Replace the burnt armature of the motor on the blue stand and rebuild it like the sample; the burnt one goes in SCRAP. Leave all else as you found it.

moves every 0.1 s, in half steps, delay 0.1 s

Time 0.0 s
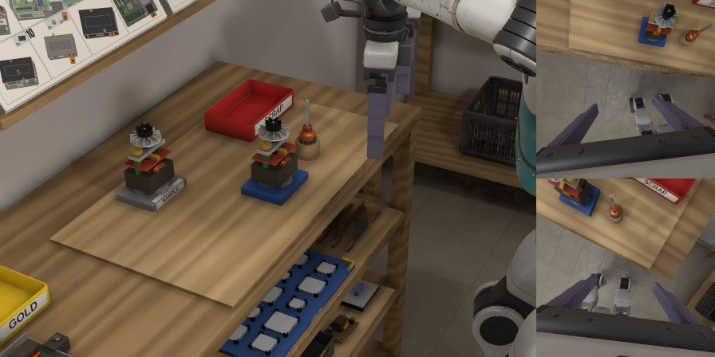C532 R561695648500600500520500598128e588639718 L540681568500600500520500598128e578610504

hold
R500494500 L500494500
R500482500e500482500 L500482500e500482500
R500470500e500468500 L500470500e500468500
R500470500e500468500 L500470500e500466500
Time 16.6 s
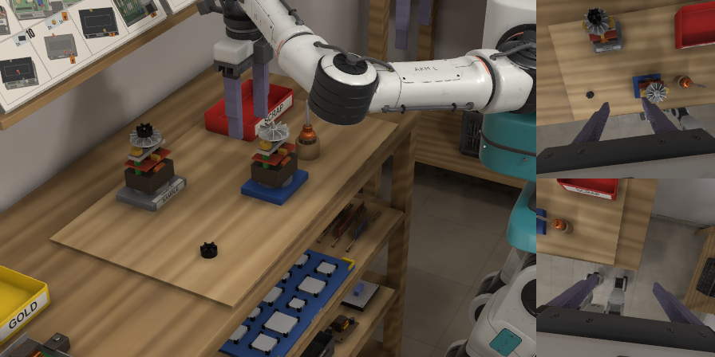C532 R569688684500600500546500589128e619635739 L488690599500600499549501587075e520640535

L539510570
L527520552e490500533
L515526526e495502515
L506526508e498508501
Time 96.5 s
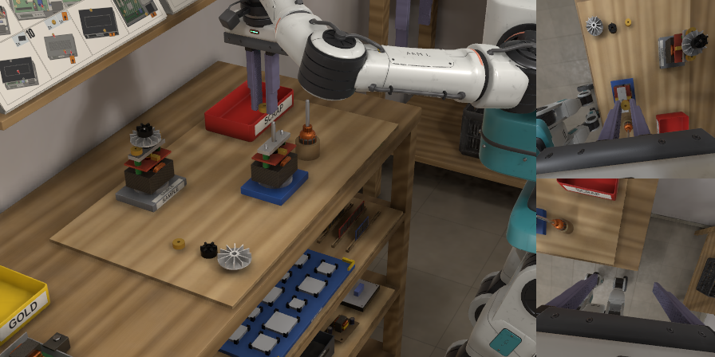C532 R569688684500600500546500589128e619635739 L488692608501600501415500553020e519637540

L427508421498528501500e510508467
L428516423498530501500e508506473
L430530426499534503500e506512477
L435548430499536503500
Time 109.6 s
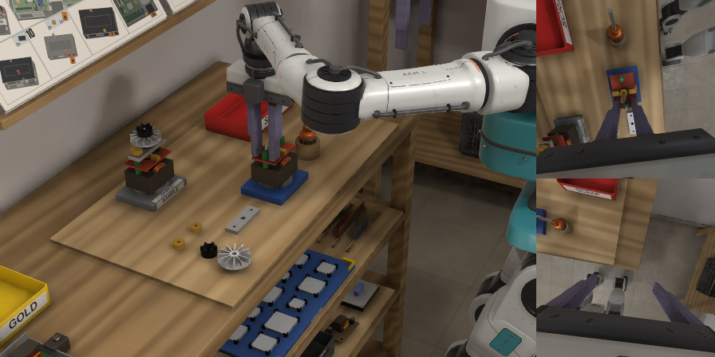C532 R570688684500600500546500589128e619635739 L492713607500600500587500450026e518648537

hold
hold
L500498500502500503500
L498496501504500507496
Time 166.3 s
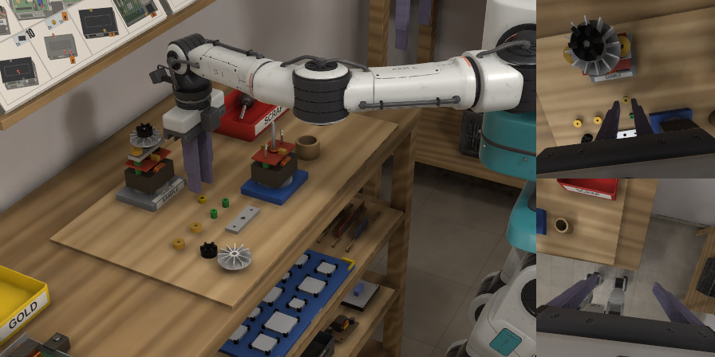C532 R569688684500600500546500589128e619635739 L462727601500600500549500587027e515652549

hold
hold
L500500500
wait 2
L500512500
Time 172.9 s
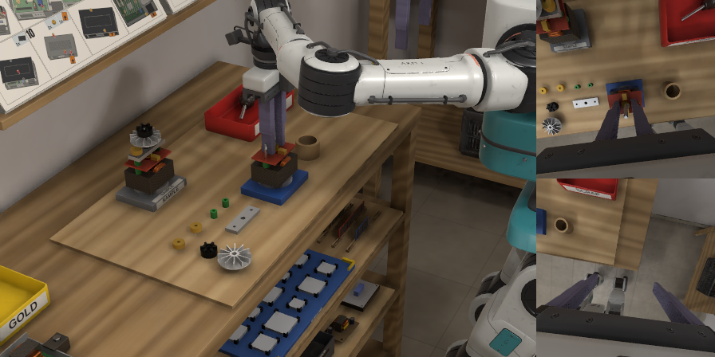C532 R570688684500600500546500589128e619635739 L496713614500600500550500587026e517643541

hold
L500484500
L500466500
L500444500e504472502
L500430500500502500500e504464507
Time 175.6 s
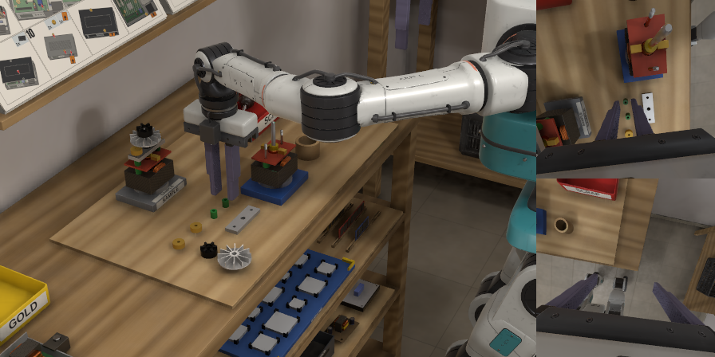C532 R570688684500600500546500589128e619635739 L473729597500600500587500451026e518653538

L500522500
L500514500
hold
hold
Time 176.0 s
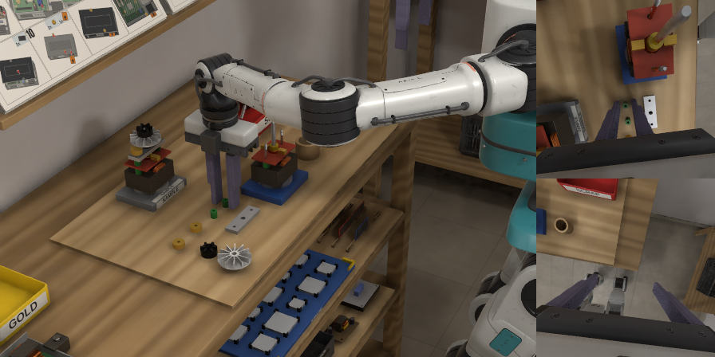C532 R569688684500600500546500589128e619635739 L473733597500600500587500451026e518654538

L500498500500500500482
hold
hold
hold
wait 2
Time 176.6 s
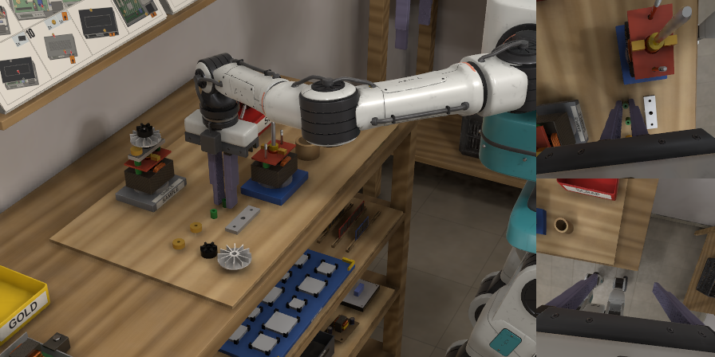C532 R570688684500600500546500589128e619635739 L473733597500600500587500451012e518654538

hold
hold
L500486500
L500468500
L500446500
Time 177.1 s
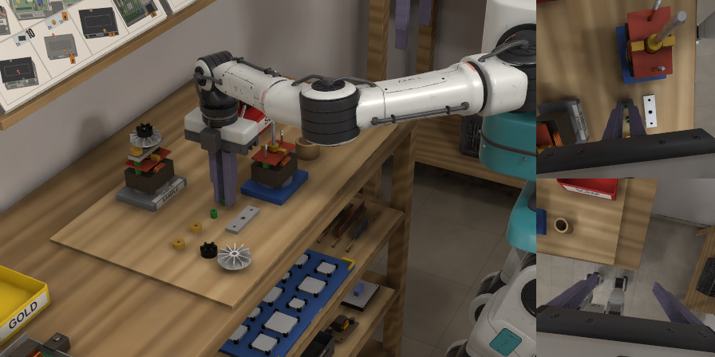C532 R569688684500600500546500589128e619635739 L473730597500600500587500451012e518653538

L503428501
L506410506e503462498
L511400509e502456503
L525400520e501460509
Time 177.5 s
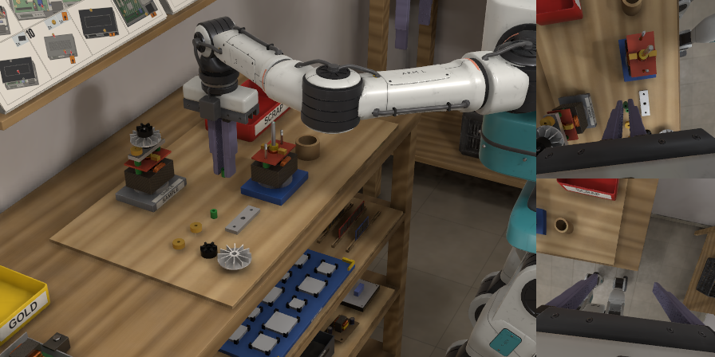C532 R569688684500600500546500589128e619635739 L474711598500600500587500451012e518645537

L538408532e499462517
L551426545e500466519
L565442555
L572460563
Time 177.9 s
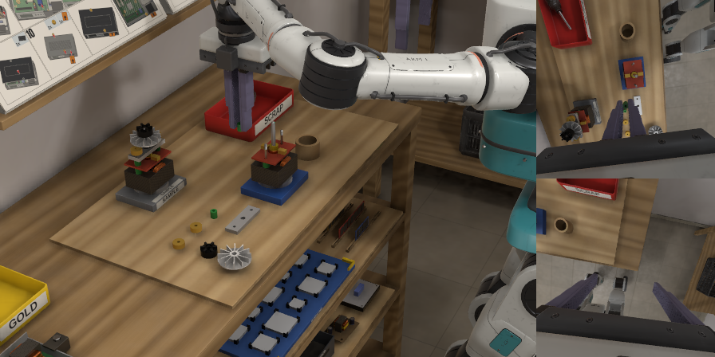C532 R570688684500600500546500589128e619635739 L485693608499600500587500451012e518638541

L574478561
L561498553
L544514538
L523524521e498502508
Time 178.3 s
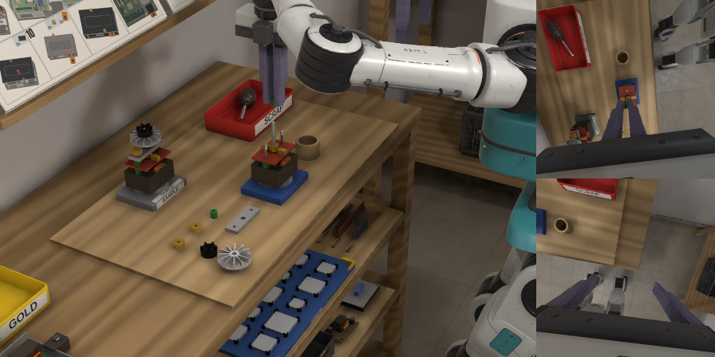C532 R570688684500600500546500589128e619635739 L499692619500600499587500451012e517636548

L506528506
L500518500
hold
hold
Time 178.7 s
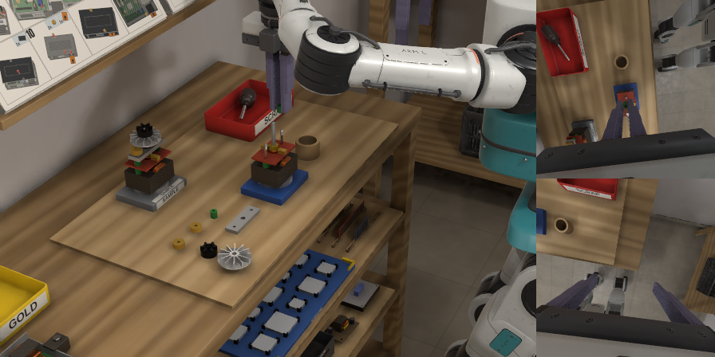C532 R570688684500600500546500589128e619635739 L500696620500600500587500451012e517637548

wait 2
L500514500
L502528499
L502538499
L500542500
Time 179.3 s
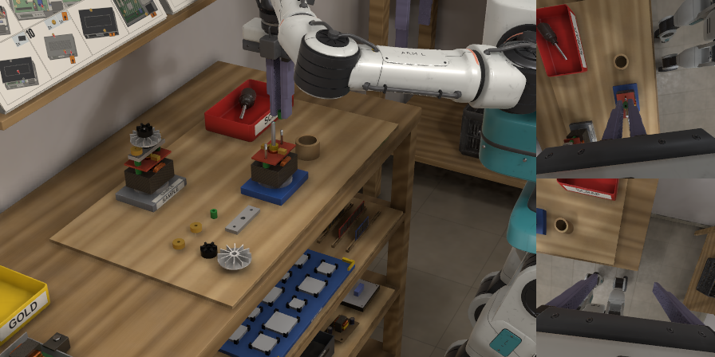C532 R569688684500600500546500589128e619635739 L500701620500600500587500451012e517640547

L500536500
L500522500
L500510500
hold
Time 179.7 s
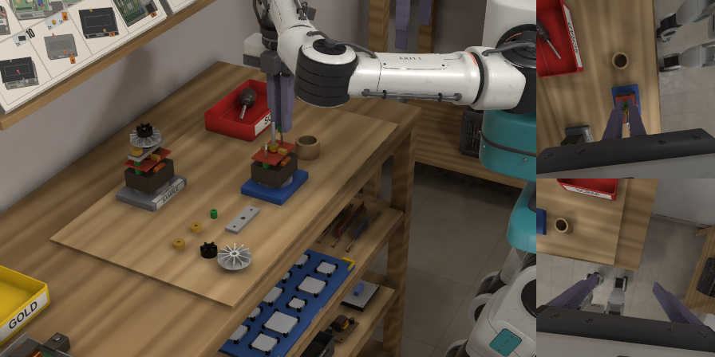C532 R570688684500600500546500589128e619635739 L500706620500600500587500451012e516642547

hold
L500506500
L500516500
L500524500
L500526500
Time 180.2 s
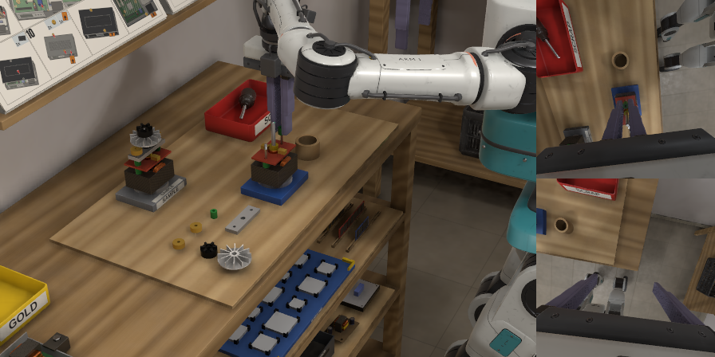C532 R570688684500600500546500589128e619635739 L500709620500600500587500451012e516644547

L500522500
L500516500
L500508500
hold
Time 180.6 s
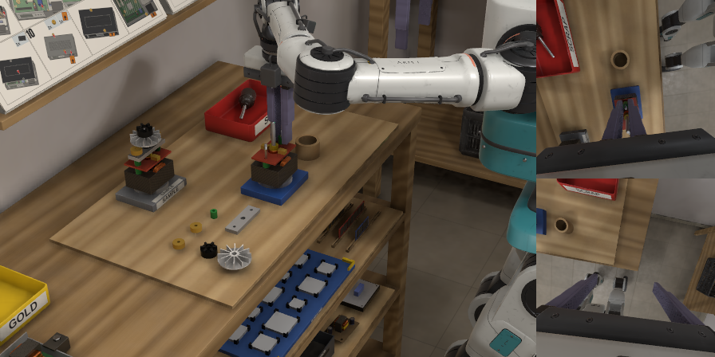C532 R570688684500600500546500589128e619635739 L500713620500600500587500451012e516645547

hold
L500500500500500500514
hold
hold
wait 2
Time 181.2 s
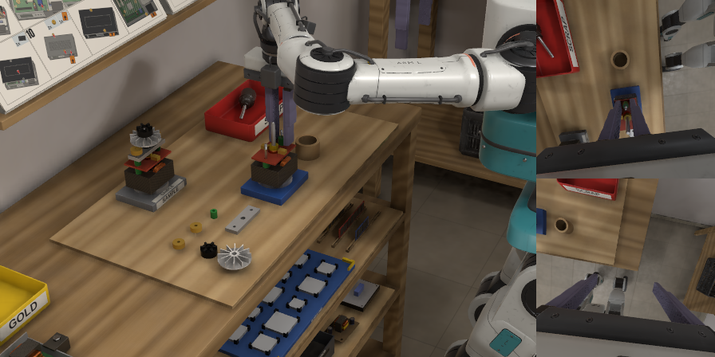C532 R570688684500600500546500589128e619635739 L500713620500600500587500451026e516645547

hold
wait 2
L500488500
L500470500e503478501
L500448500
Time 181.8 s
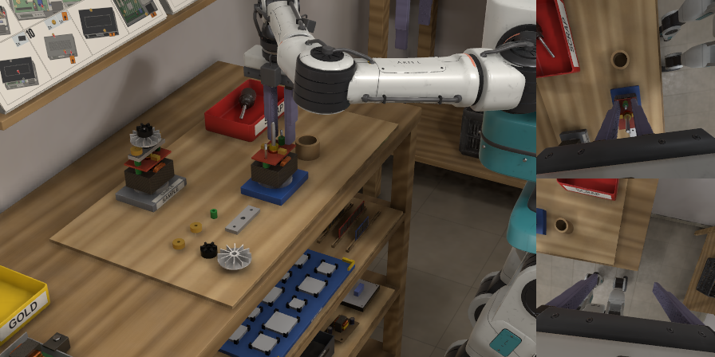C532 R569688684500600500546500589128e619635739 L500710620500600500587500451026e516643547

L500432500
L499428498
L493434493
L475456476
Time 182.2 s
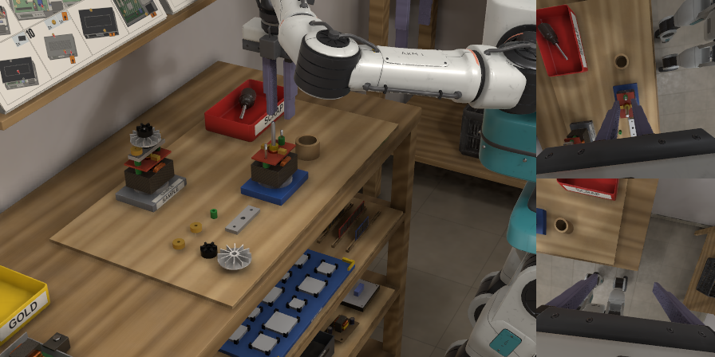C532 R570688684500600500546500589128e619635739 L499695619500600500587500450026e517637547

L457480456
L440498441
L430506431e507506464
L428518427e509508463
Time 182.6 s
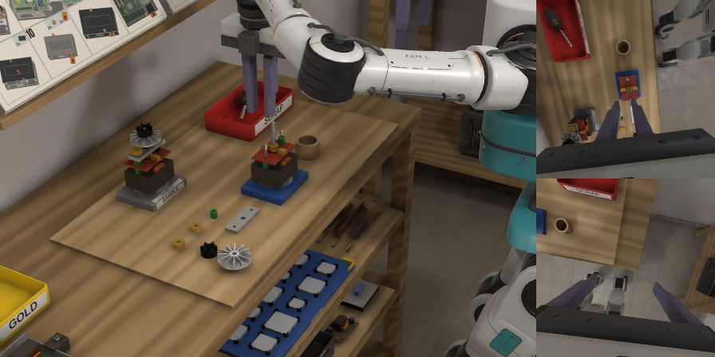C532 R569688684500600500546500589128e619635739 L487693607500600500587500451026e518638540

L429530429e508512468
L437548436
L445564445
L455580458
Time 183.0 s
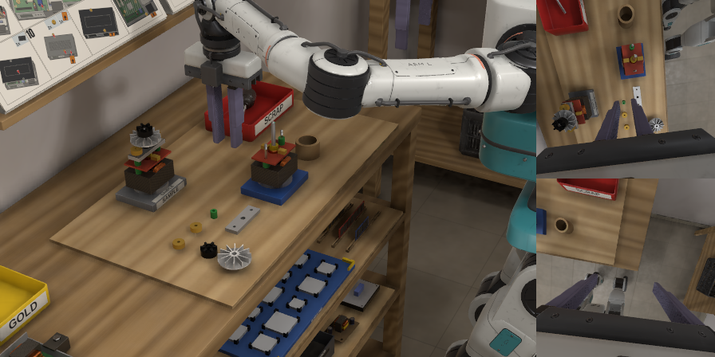C532 R570688684500600500546500589128e619635739 L473703593501600500587499451026e520643535

L469590470
L481590482
L489582491
L496560498
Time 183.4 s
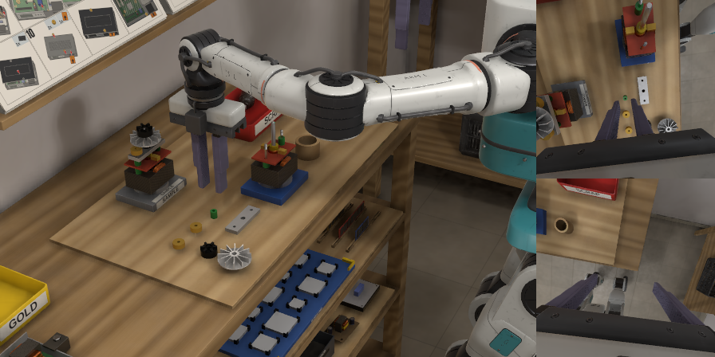C532 R569688684500600500546500589128e619635739 L468723588501600500587499451026e519651534

L500536500
L500516500e499500498
hold
hold
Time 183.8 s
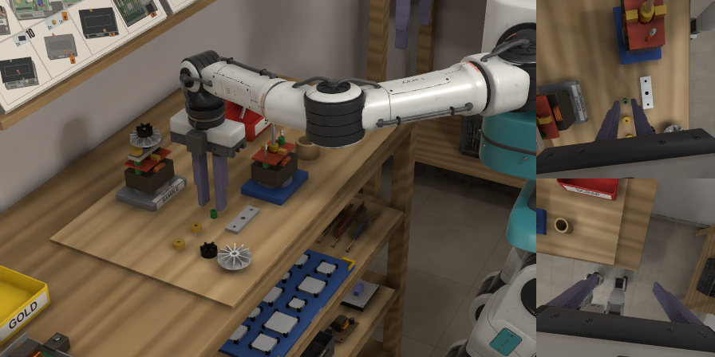C532 R569688684500600500546500589128e619634739 L468728588500600500587500451026e519652534

hold
hold
L501512502
L501524502
L501526502
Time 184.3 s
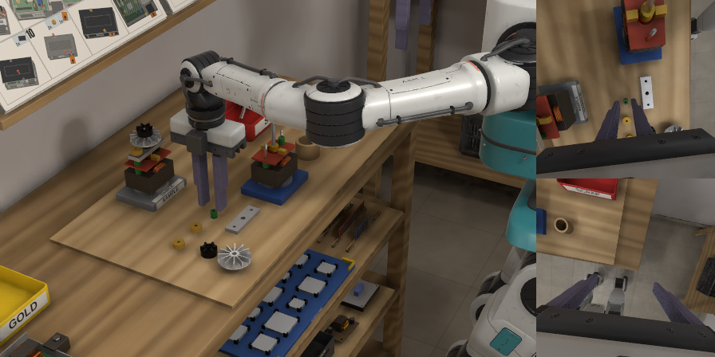C532 R570688684500600500546500589128e619634739 L468729588500600500587500451026e519653534

L500522500
hold
L500504500
hold
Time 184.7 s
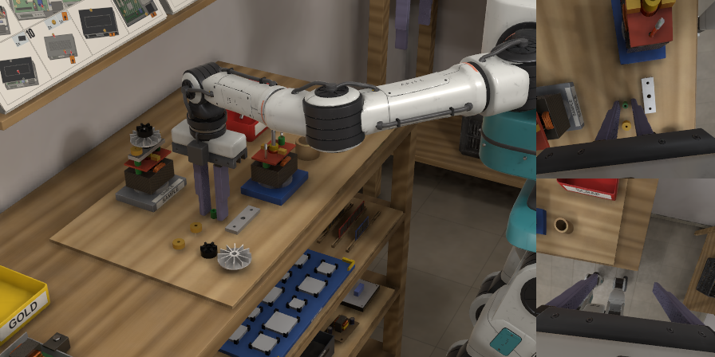C532 R570688684500600500546500589128e619634739 L468733588500600500587500451026e519654535

L500500500500500500482
hold
hold
hold
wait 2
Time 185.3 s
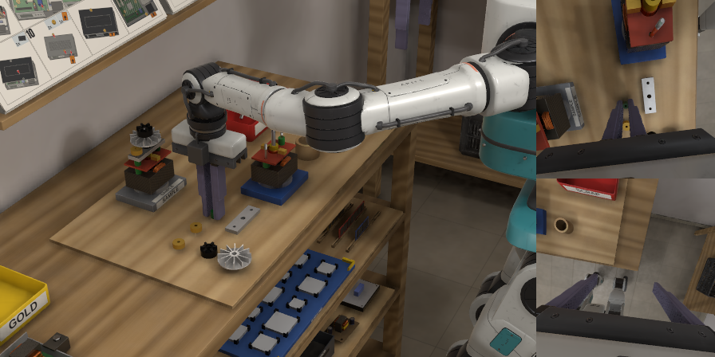C532 R570688684500600500546500589128e619634739 L468733588500600500587500451012e519654535

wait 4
L500486500
L500470500
L501450502
L501430502
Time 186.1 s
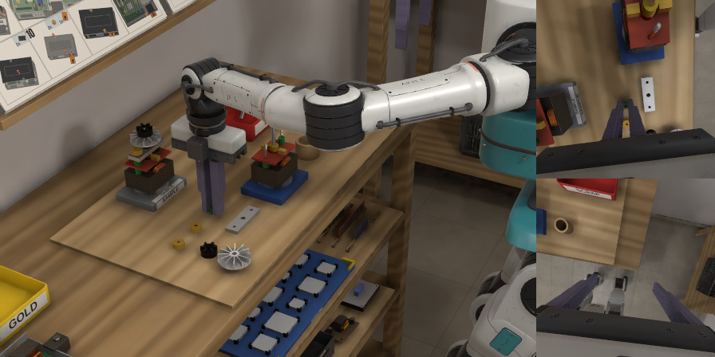C532 R570688684500600500546500589128e619634739 L468729588500600500587500451012e519652534

L503412501e502462499
L507402503
L516402513
L530406523
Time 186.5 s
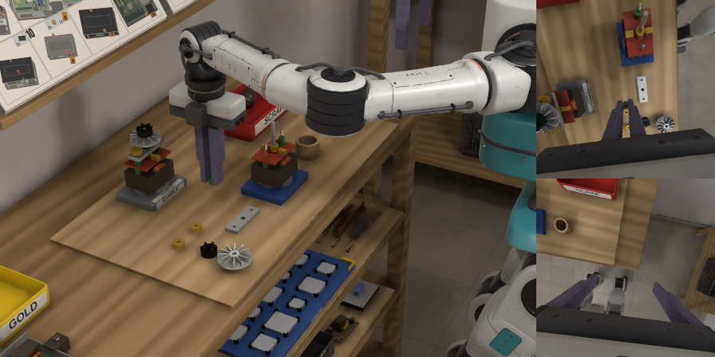C532 R569688684500600500546500589128e619635739 L469709589500600500587500451012e520644534

L548420536
L561438546e503470508
L570460552e500476512
L572478555e499486513
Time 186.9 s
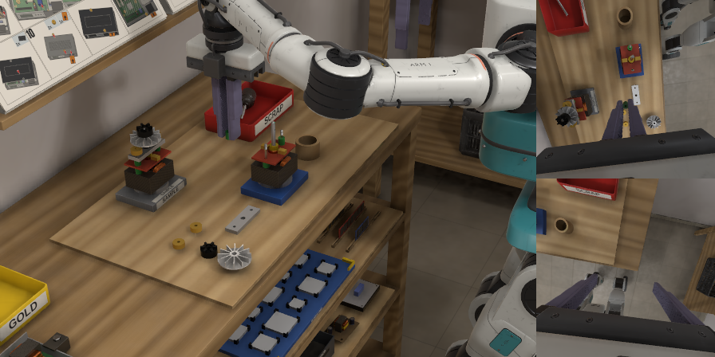C532 R570688684500600500546500589128e619635739 L480693598499600500587501451012e520638536

L561498546e498492511
L543514532e497502509
L521524517
L506526506
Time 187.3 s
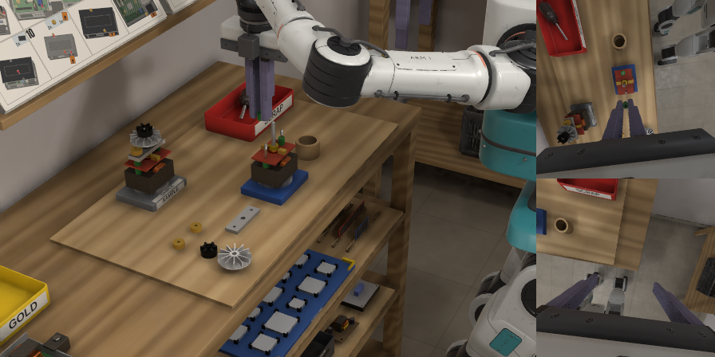C532 R570688684500600500546500589128e619635739 L492693607500600499587500451012e519638538

L500518500
hold
L500500500
hold
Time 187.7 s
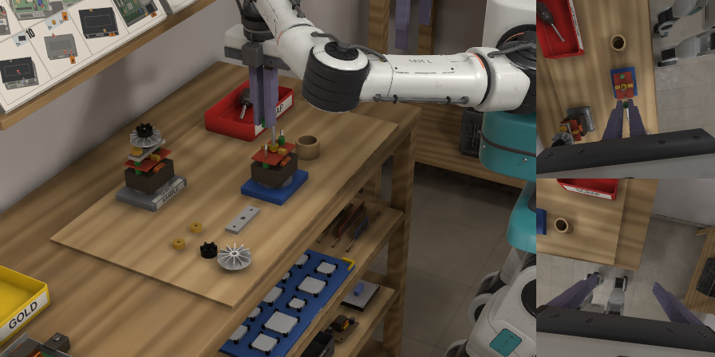C532 R569688684500600500546500589128e619635739 L492696607500600500587500451012e519639538

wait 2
L498514501
L498528501
L500538500
L500540500
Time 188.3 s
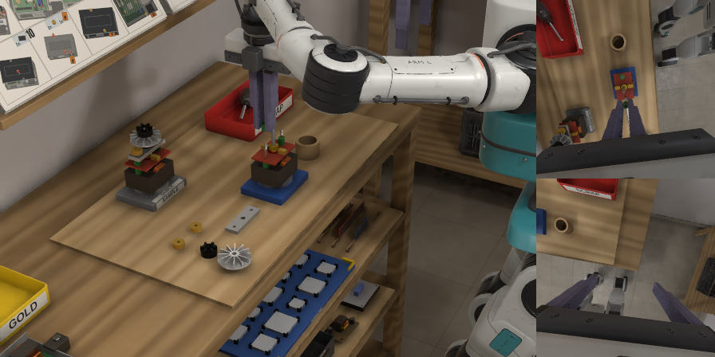C532 R569688684500600500546500589128e619635739 L492700607500600500587500451012e519641537

L500534500
L500522500
L501512502
hold
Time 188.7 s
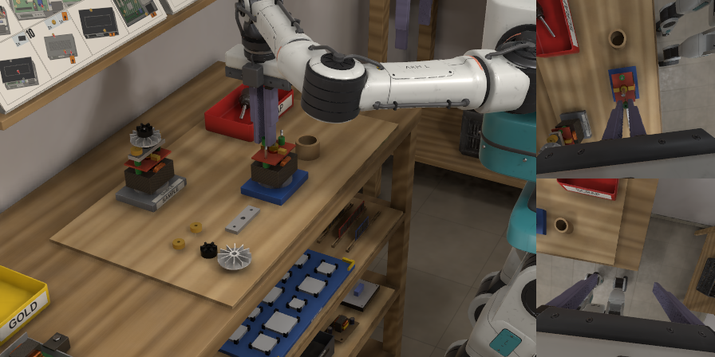C532 R569688684500600500546500589128e619635739 L492707607500600500587500451012e519643537

hold
hold
L500506500
L500514500
L499524498
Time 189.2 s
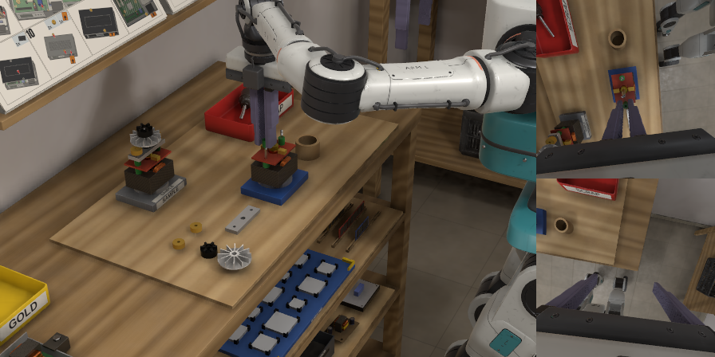C532 R570688684500600500546500589128e619635739 L492708607500600500587500451012e519644537

L499528498
L499534498
L499536498
L500514500
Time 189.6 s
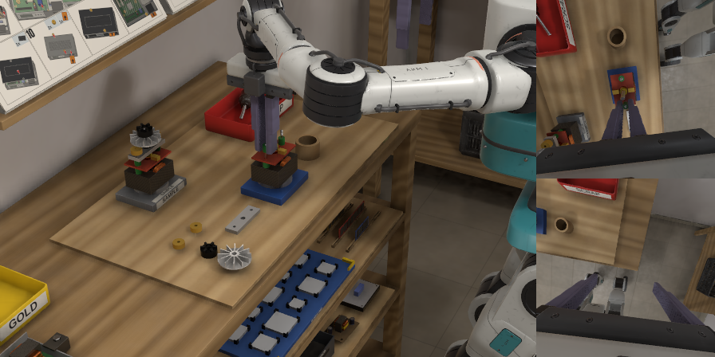C532 R569688684500600500546500589128e619635739 L492713607500600500587500451012e518646537

hold
hold
hold
L498498501500500500514
